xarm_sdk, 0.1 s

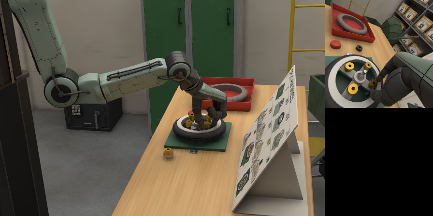R 477 326 72, 0 0 -100, 52 85 0, 14, tips 20 33 149, 20 80 150, 8 52 90, -13 48 79. Camera 1048 -1081 804, -42 81 -41, 89 45 -5
arm.set_servo_cartesian([476.5, 326.0, 71.6, 179.9, 0.0, 148.8])
arm.set_gripper_position(102)
arm.move_thumb(20.3, 33.4, 148.8)
arm.move_index(20.3, 80.1, 150.4)
arm.move_middle(8.2, 52.5, 89.6)
arm.move_ring(-13.2, 48.2, 79.4)

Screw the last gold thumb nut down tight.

arm.set_servo_cartesian([470.4, 345.7, 71.5, 180.0, 0.2, 148.6])
arm.set_gripper_position(97)
arm.move_thumb(20.3, 33.4, 148.9)
arm.move_index(20.3, 78.9, 150.1)
arm.move_middle(8.1, 52.5, 89.7)
arm.move_ring(-13.3, 48.9, 78.7)
